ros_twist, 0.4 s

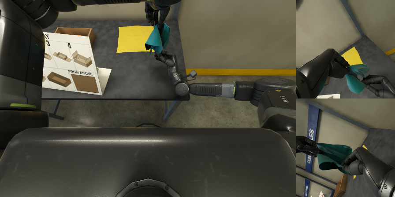R 481 -51 167, 36 88 31, 93 -38 0, 0, tips 13 43 124, 22 48 125, 4 48 126, -13 47 122, -28 49 109. L 513 -47 292, 18 2 -98, -98 -8 -18, 0, tips 15 -38 125, 21 -51 126, 3 -51 126, -13 -47 122, -28 -49 109. Base. Head 0 66. Camera 61 -1 573, 39 0 -92, 0 -100 0

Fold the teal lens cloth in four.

right_twist: {linear: {x: 0.001, y: -0.040, z: 0.021}, angular: {x: -0.24, y: 0.00, z: 0.16}}
right_gripper: {position: 0.000}
right_thumb: {thumb_x: -0.007, thumb_y: -0.024, thumb_z: 0.025}
right_index: {index_x: 0.003, index_y: 0.014, index_z: 0.011}
right_middle: {middle_x: -0.001, middle_y: 0.007, middle_z: 0.005}
right_ring: {ring_x: 0.000, ring_y: 0.000, ring_z: 0.000}
right_little: {little_x: 0.000, little_y: 0.000, little_z: 0.000}
left_twist: {linear: {x: -0.008, y: 0.068, z: -0.038}, angular: {x: -0.11, y: 0.00, z: -0.01}}
left_gripper: {position: 0.000}
left_thumb: {thumb_x: -0.005, thumb_y: 0.025, thumb_z: 0.023}
left_index: {index_x: 0.003, index_y: -0.013, index_z: 0.009}
left_middle: {middle_x: -0.001, middle_y: -0.007, middle_z: 0.005}
left_ring: {ring_x: 0.000, ring_y: 0.000, ring_z: 0.000}
left_little: {little_x: 0.000, little_y: 0.000, little_z: 0.000}
cmd_vel: {linear: {x: 0.000, y: 0.000}, angular: {z: 0.000}}
head: {pan: 0.00, tilt: 0.00}
